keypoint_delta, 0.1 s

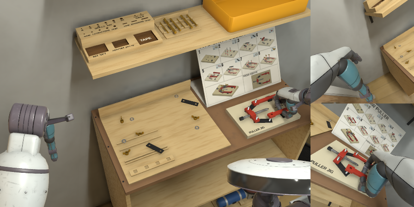R 533 1143 1041, 2 100 6, -36 -5 93, 2, tips 24 41 133, 27 71 135, 9 55 79. L -358 878 694, 0 100 0, 40 0 -92, 119, tips 22 14 152, 30 -130 154, 6 -130 154. Base. Camera 1195, -1 72 69, 100 2 0

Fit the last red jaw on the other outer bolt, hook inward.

R500511500499500504502500496t501507498i501491495m500500500 L500500500 B500500500
